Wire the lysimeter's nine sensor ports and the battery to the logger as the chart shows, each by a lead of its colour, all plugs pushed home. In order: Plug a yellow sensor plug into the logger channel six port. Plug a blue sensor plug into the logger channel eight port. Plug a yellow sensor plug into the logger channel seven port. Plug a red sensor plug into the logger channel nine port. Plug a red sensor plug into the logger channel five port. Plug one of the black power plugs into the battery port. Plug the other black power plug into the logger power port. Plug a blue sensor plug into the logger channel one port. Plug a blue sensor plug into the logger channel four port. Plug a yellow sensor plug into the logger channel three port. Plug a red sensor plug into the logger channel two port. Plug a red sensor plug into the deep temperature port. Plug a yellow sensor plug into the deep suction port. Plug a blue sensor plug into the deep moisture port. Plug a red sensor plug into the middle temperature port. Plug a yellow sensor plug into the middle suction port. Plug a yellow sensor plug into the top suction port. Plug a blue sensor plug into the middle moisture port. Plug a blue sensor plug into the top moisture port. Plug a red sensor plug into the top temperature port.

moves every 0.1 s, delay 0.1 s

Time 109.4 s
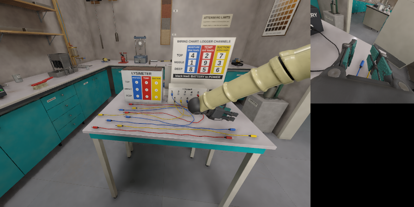C528 R607592389592534517518500402041e612496307

R509515496
R503506499500501500500
R501502499
hold
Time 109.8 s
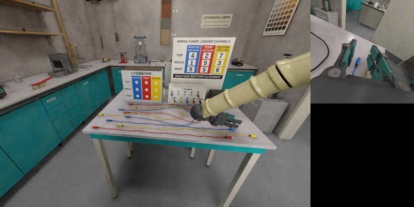C528 R612600386593534512513500401041e614499310

hold
R499500500
hold
hold
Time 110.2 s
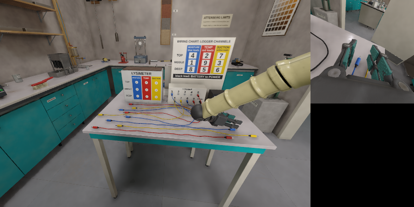C528 R612600386593534512512500401041e614499310

hold
R499509500500499500485
R499519501
R500521501
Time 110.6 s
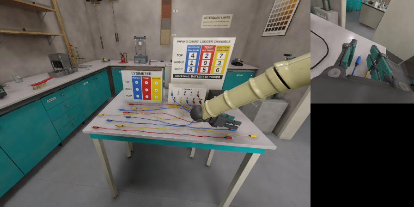C528 R612603386593534512513500401033e614500311

R500516501500499500500
R499510499
R499505499
R500502500
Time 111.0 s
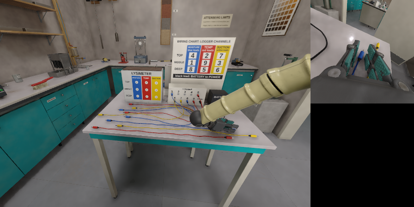C528 R611609386593534513514500401026e613504315

R500502500
R500502500499500500474
hold
hold
hold
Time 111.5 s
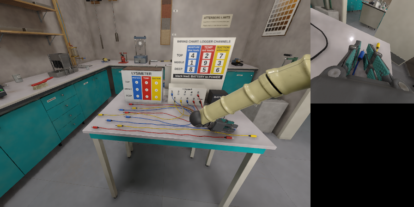C528 R611609386593533513514500401013e613504315

hold
hold
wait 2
R499484498499498501500
R496466499499494501500
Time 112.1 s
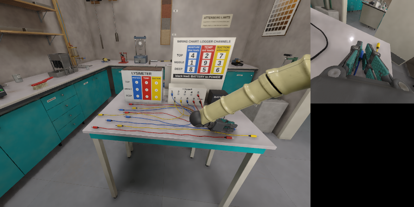C528 R611609386593534514514500401012e613504315

R486455511501483501500
R475459526501473500500
R468471536500467500500
R466481540500465500500
